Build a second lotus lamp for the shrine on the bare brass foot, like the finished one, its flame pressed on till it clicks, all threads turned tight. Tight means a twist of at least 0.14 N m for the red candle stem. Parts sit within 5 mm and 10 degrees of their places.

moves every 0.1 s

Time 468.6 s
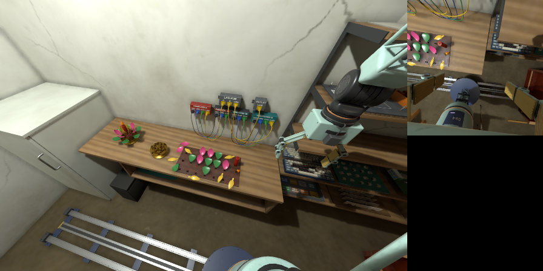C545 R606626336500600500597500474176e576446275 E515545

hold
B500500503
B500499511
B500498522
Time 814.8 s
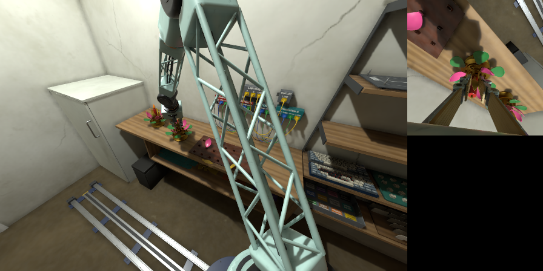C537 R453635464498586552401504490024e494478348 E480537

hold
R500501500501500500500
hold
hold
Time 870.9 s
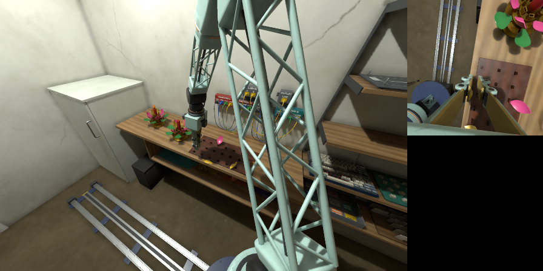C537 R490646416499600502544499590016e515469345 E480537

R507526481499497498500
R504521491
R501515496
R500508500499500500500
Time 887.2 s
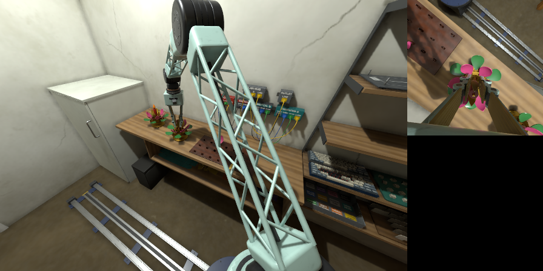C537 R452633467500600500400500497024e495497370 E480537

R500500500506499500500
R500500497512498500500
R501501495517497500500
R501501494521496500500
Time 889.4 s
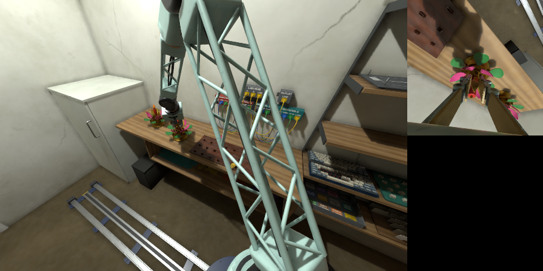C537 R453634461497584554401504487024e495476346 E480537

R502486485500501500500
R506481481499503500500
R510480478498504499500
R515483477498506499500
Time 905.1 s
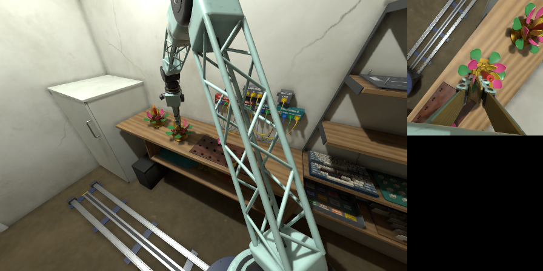C537 R456624460499598517496483598012e500480353 E480537

R535496478498496499500
R544504474498493498500
R551508470497491498504
R554510469496489497500
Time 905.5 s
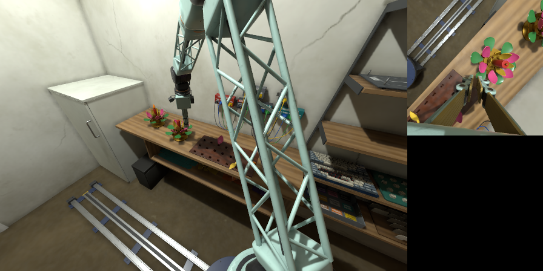C537 R473624449499599516487484598012e509472347 E480537

R555512469495488497500
R555513468495487496500
R555513469495487497500
R555513469495488497500
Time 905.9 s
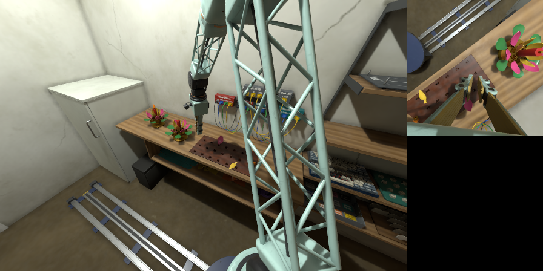C537 R495629436500599511469489595016e520467342 E480537

R556513469495488497500
R555512468495488497500
R555512469496488498500
R555512469496488498500
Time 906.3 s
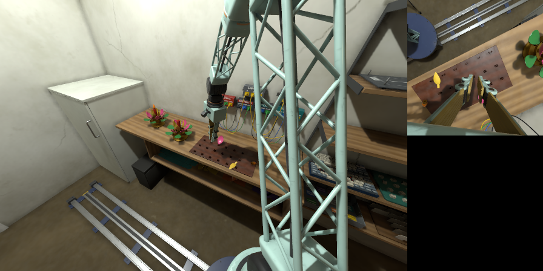C537 R518635423499600507453494588016e531463339 E480537

R555513469496488498500
R555514469495488498500
R554515469496489498500
R550517472497492498500
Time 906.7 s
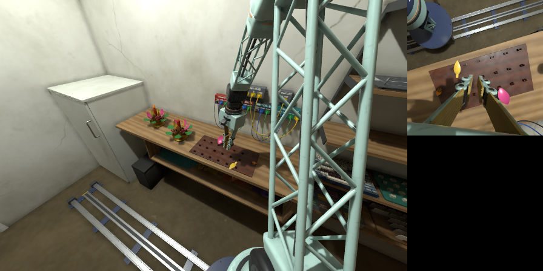C537 R540640410498600503439497579016e543461337 E480537

R543520475497494498500
R532524482
R521525488
R511522494499499498500
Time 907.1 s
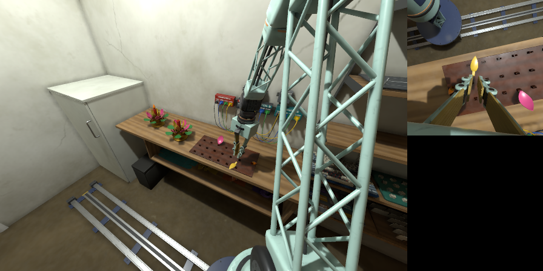C537 R554649402498600501435498576016e551463341 E480537

R504515499
R500508500
R500505500
R500502500
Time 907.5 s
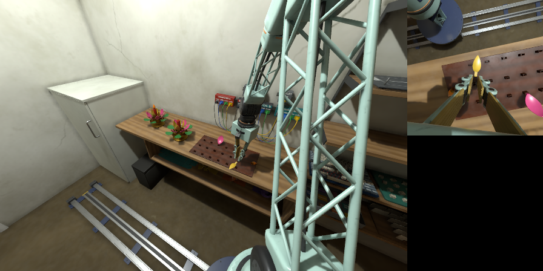C537 R555654402500600500434500575016e551466344 E480537

hold
hold
hold
hold
R499503500501499501500
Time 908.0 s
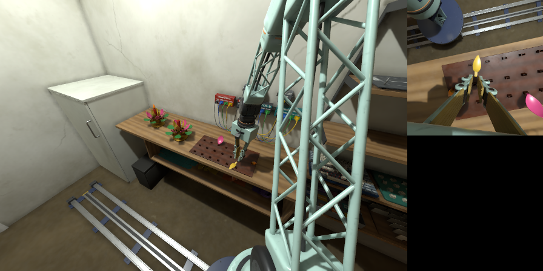C537 R555654402500600500434500575016e551466344 E480537

R499506500501498502500
R499511500501498501500
R499514501
R499515501
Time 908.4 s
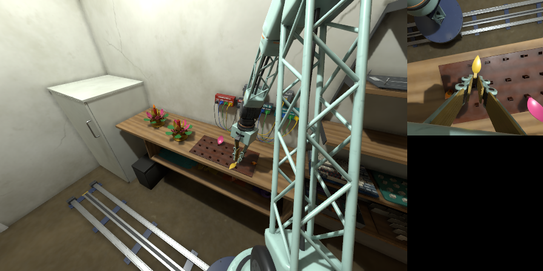C537 R555659402499600501432498574016e552468347 E480537

R500513500
R500509500
R500506500
R500504500
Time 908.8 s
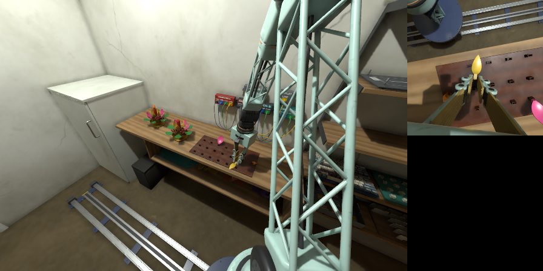C537 R555662402499600501433498574016e552470351 E480537

hold
R500501500500500500492
hold
hold
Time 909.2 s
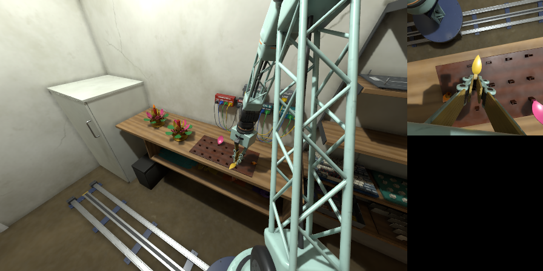C537 R555662402499600501433498574009e552471351 E480537

hold
hold
hold
R500494500
R501487500
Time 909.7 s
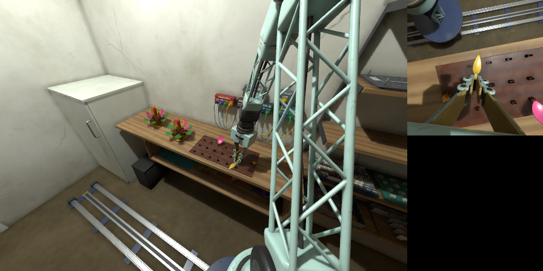C537 R555662402499600501433498574008e552470351 E480537

R504481501
R509481504500501501500
R522485510500505501500
R537490516499510501500
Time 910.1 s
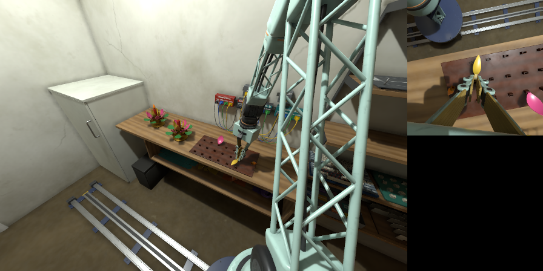C537 R559654404498600502435497576008e554467345 E480537

R550496521498515501500
R557500524498518500500
R557504524498518500500
R552507522498516499500
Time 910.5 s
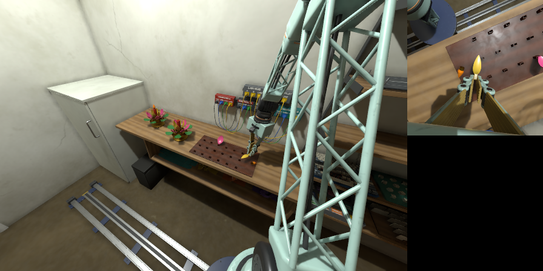C537 R580654413496600499454499589008e568471349 E480537

R540513516499512499500
R526517511
R512517505501502498500
R504514502
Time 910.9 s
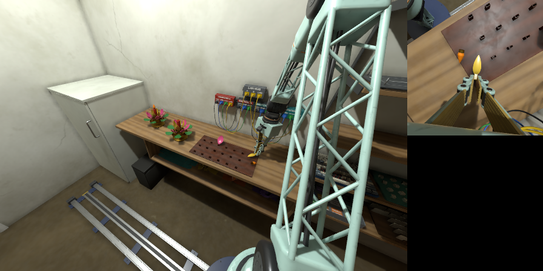C537 R593659418495600498464500593008e576478356 E480537

R500510499
R499506499
hold
hold
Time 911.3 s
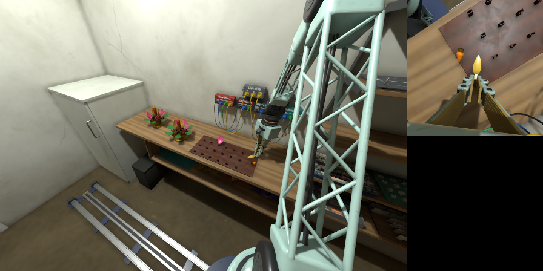C537 R593662417496600498464500593008e576479357 E480537

hold
hold
R500500501500500500510
hold
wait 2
